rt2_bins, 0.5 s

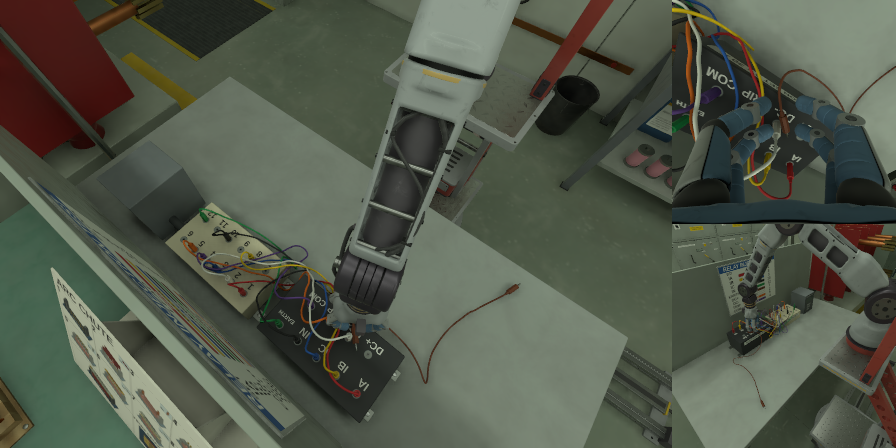R 723 169 156, 0 0 -100, -58 82 0, 26, tips 19 -21 147, 18 21 147, -18 21 146, -18 -21 146. Base. Camera 862 221 830, -36 -28 -89, -64 77 1

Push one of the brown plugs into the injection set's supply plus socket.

0 128 128 122 128 128 127 215 128 130 127 128 124 127 128 125 127 128 131 127 128 128 128
